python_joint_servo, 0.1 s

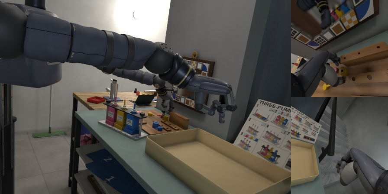R joints 94 62 -97 96 41 -40 61, 688 -332 296, 43 1 -90, 90 -1 43, 0, tips 21 44 80, 18 47 124, 6 44 75, -10 40 66, -22 39 60. L joints 51 49 -56 69 31 -70 74, 631 482 60, 0 0 -100, -62 -79 0, 43, tips 15 -17 124, 23 -75 126, 6 -76 125, -10 -40 66, -21 -39 60. Torso joints 786. Base. Camera 493 -901 456, 0 98 -22, 99 3 12
right.servo_j([1.641, 1.078, -1.695, 1.682, 0.720, -0.705, 1.058])
right.gripper.move(0.000)
right.move_thumb(0.021, 0.044, 0.080)
right.move_index(0.018, 0.047, 0.124)
right.move_middle(0.006, 0.044, 0.075)
right.move_ring(-0.010, 0.040, 0.066)
right.move_little(-0.022, 0.039, 0.060)
left.servo_j([0.884, 0.861, -0.985, 1.205, 0.541, -1.219, 1.295])
left.gripper.move(0.043)
left.move_thumb(0.015, -0.017, 0.124)
left.move_index(0.023, -0.075, 0.126)
left.move_middle(0.006, -0.076, 0.125)
left.move_ring(-0.010, -0.040, 0.066)
left.move_little(-0.021, -0.039, 0.060)
torso.move(0.786)
base.move(0.000, 0.000, 0.000)

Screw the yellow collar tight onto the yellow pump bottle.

right.move_index(0.018, 0.048, 0.125)
right.move_little(-0.023, 0.038, 0.060)
left.servo_j([0.865, 0.857, -0.985, 1.188, 0.533, -1.192, 1.300])
left.move_index(0.023, -0.076, 0.126)
left.move_little(-0.020, -0.039, 0.060)
